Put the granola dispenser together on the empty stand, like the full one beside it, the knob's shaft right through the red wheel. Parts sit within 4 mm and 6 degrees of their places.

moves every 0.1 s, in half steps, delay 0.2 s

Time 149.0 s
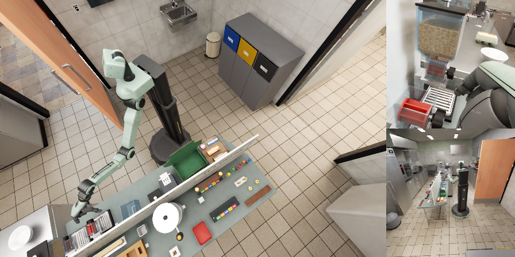C565 R316783226515589457411492455083t520487647i519625648m508552589r486548580e359783333

R606512554482504489500
R608514552484502487500
R608516552485500485500
R606518552485500483500
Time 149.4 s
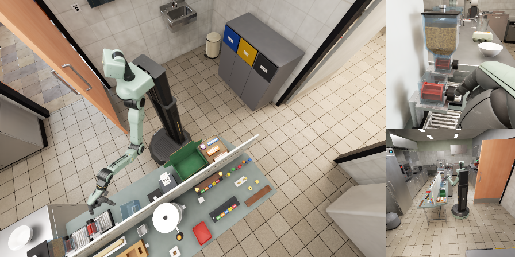C565 R338784238518580443409491460083t520487647i519625648m508552589r486548580e371798346

R602518552485500483500
R594516548485498485500
R581514539486498487500
R557510526492498490500
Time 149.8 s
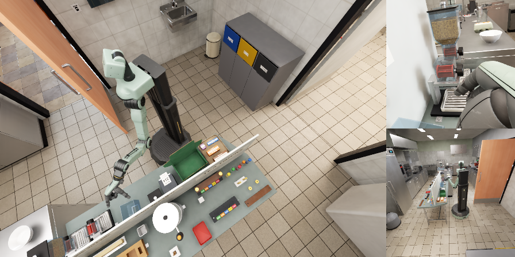C565 R360787249525570433408496461083t520487647i519625648m508552589r486548580e381808362

R533506515496498494500
R516504507
hold
hold
